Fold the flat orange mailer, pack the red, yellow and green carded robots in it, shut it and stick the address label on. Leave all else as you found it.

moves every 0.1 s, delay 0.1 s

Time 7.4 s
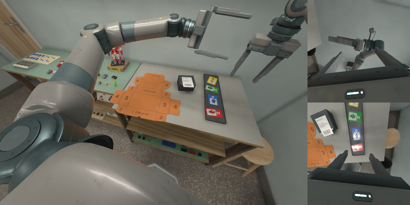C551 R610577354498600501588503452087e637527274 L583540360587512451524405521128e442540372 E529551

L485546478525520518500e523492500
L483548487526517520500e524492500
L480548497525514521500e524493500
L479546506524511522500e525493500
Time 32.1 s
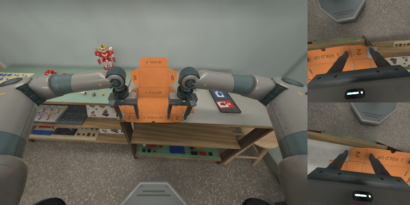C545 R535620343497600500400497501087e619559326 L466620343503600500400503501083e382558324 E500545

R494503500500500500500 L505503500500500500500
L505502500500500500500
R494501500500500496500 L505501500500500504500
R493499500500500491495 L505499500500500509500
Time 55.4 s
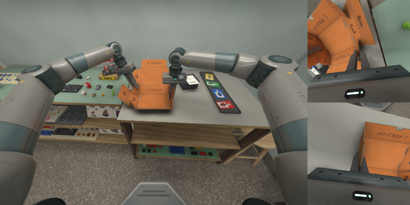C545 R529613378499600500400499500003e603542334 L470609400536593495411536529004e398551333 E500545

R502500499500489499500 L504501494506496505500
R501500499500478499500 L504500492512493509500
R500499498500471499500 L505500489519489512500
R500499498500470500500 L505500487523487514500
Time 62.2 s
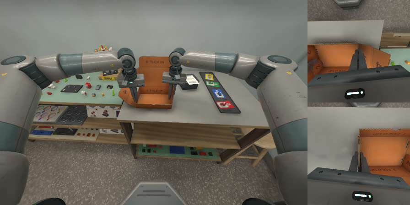C545 R529613378499600500402499519008e603543335 L474608369501600503400501496002e396542332 E500545

L503513506479504501500
L502513504483501500500
R499499501500503499500 L501512502489500500500
R499499501500495499500 L501510499494500500500
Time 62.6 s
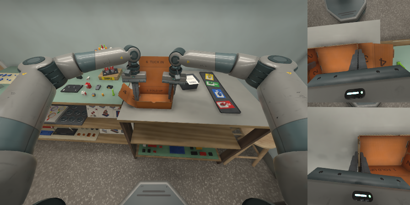C545 R529613378499600500402499519008e603543334 L475610371500598482400500500002e404545336 E500545

R499499501500487499500 L501509498
R499499500500484499500
R499499500500486499500
hold
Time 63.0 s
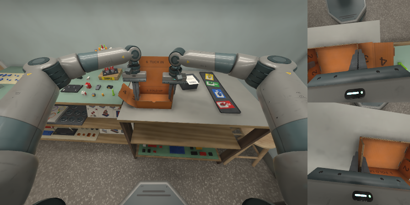C545 R529613378500600500400500505005e603543335 L475610371500598479400500500002e405545336 E500545

hold
hold
hold
L501509497501499500520
hold
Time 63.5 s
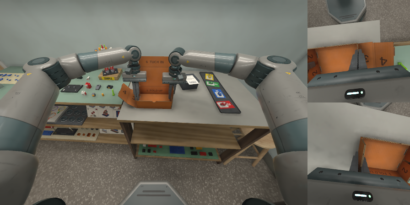C545 R529613378500600500400500502005e602543335 L475611371500598479400500500010e405545336 E500545

hold
L500498499
L500495499500500499500
L500485500
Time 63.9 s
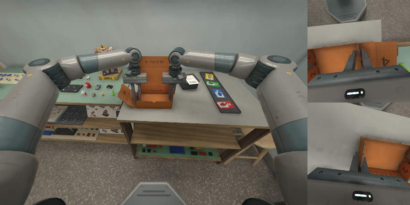C545 R529613378500600500400500501005e603543334 L475612370500598480400500499022e405546336 E500545

L499472503501500499500
R500500499500499500500 L495456509507500496500
L488447514514499492500
L474448517516498483500e445484473
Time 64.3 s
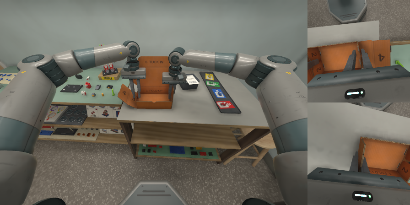C545 R529613378499600500400499500005e602543334 L473601373504599486400504499022e401540334 E500545

L461455516515498475492
L449464513510498469500
L443474509505499466500
L441492505502500467500
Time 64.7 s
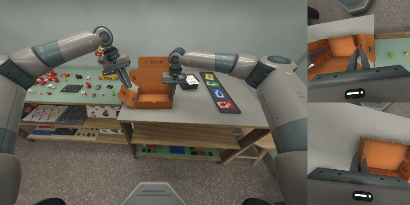C545 R529613378499600500400499500005e603543334 L459588378534594500406534499014e376542320 E500545

L442510502500500469500
L449521500500500474500
L458522500500499479500
L474515499500499487500
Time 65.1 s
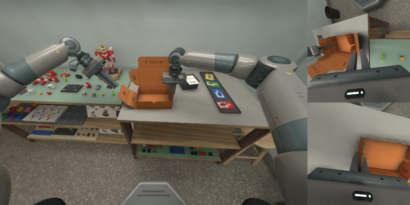C545 R529613378499600500400499500005e603543334 L443592378560580500420560500014e363553307 E500545

L487508499
L497502499500500498500
hold
L501499499
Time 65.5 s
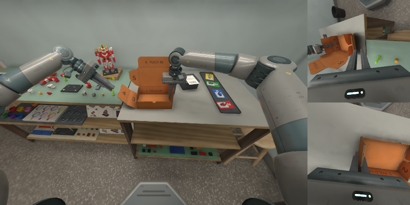C545 R529613378499600500400499500005e603543334 L438595379567574500426567499014e358559302 E500545

hold
hold
hold
L502499499
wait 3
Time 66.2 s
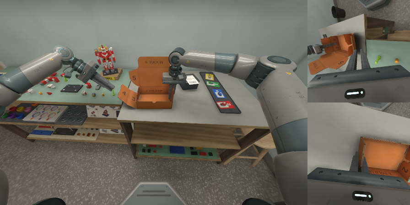C545 R529613378499600500400499500005e603543334 L439595379567574500426567499014e358559302 E500545

L501498499
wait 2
L496505498e499499499
L495513498
L510525498500500497500
L532531498500500495500
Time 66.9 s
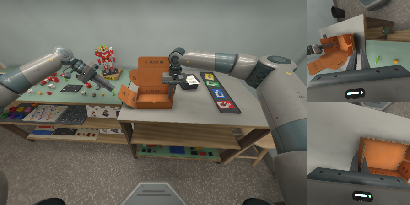C545 R529613378499600500400499500005e603543334 L437597378567574500426567499014e358559301 E500545

L555522499500500495500
L567505499
L567496499
L561496499501500500510e524501525
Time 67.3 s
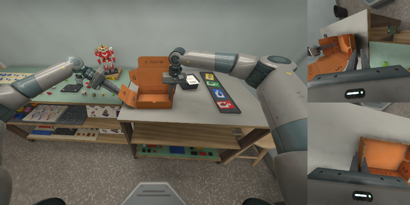C545 R529613378499600500400499500005e603543334 L451604378570571500429570499014e362564305 E500545

L554500499e524500524
L550502499500500501526e524499523
L543505499500500505500
L536505499500500511505
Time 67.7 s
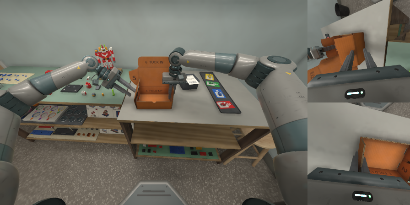C545 R529613378500600500400500500005e603543334 L472604378570571500429570499050e371563314 E500545

L526508499500500517500
L517513498500500522500
L508517499500500524500
L502518499500500525500
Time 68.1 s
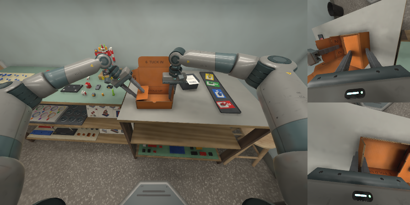C545 R529613378500600500400500500005e603543334 L480606378556583500417556499056e380556323 E500545

L499520499500500525500
L497519499500500525497
L496519500500500525500
L496518500500500525496
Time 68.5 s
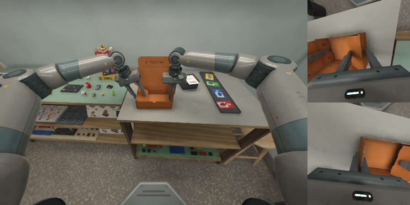C545 R529613378499600500400499500005e603543334 L480613378531595500405531499053e391550330 E500545

L496516500500500524500e542484519
L493514499500500522495e538486516
L486508499501500515500
L478505499501500508497
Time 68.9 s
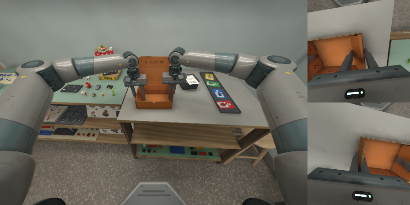C545 R529613378499600500400499500005e603543334 L478619378505600499400505499044e403546335 E500545

L473501499
L473499499500500501500
L474500499500499502497
L478501499
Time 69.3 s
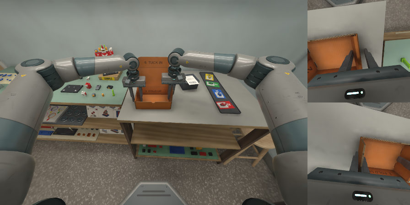C545 R528614378499600500400499500005e602543335 L472619378502600500400502500042e398546333 E500545

L485501500
L492500500500502502500
L503498501500511504500
L513494502501524507500
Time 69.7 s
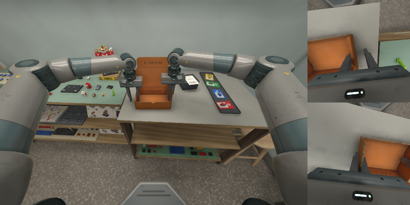C545 R527614378499600500400499500005e602543335 L469619378500600500400500501042e398545333 E500545

L512484503504539514500
L508474505507550520500
L505467505513556525500
L505467505518557527526e523462502
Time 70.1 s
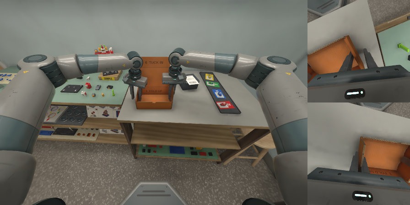C545 R529614378499600500400499500005e603543334 L472615380486599508411484542041e407538336 E500545

L508473502520554523500
L509481500518549516527
L509492499512541509500
L506500499506533504500
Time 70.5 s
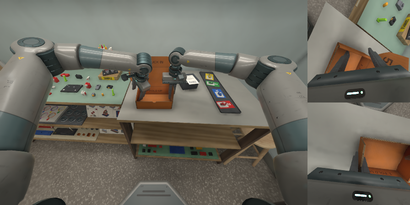C545 R529613378499600500400499500005e602543334 L475606381477589541456453577076e408529335 E500545

L503507499502521501500
L500511499
L499515499
L498516499
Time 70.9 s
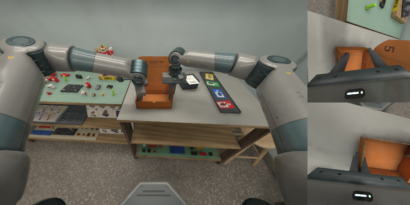C545 R529613378499600500400499500005e603543334 L477607381487587548477450583076e404530334 E500545

L498516499
L498518499
hold
R501500500 L498517499
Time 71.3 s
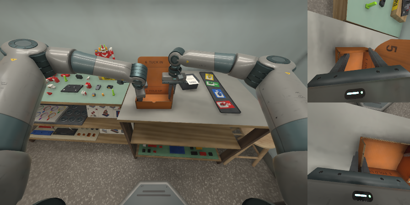C545 R529613378499600500400499500005e602543335 L477609382487585552478447582078e404531335 E500545

hold
hold
L498505498494496499500
L497495498494491499500
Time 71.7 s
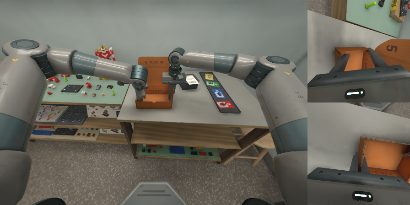C545 R529613379499600500400499500005e602543335 L477609382486584553478445581078e405531335 E500545

L495488498494477498500
L491484497495461498500
L490486495494450496500
L490495494491445492500
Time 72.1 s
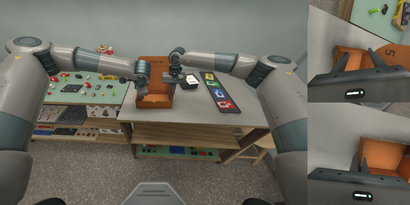C545 R529613378499600500400499500005e603543334 L475605381474586543455450574076e412529336 E500545

L492507493487444484500
L496514493485444476497
L503517494487446468500
L508516496490451465485
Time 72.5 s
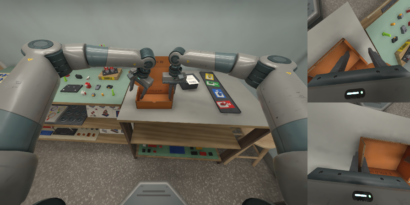C545 R529613378499600500400499500005e602543334 L472607379471594516415467542075e413533337 E500545

L508510498495465474500
L504505499498481485460
L502501499500493495460
L502499499500499499478
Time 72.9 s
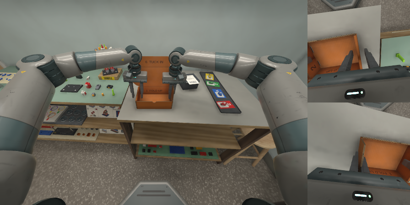C545 R529613378499600500400499500005e603543334 L475611378500600500400500499020e402543334 E500545

L501499499
R500499499500500499521
hold
hold
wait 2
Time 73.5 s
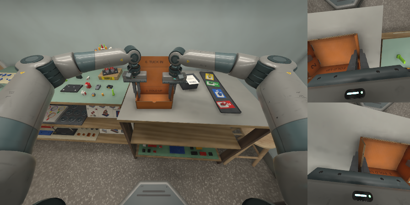C545 R529613378500600500400500500005e603543334 L475611378500600500400500499009e402543335 E500545

hold
hold
hold
R501497500500500501500
R502488502500500503500
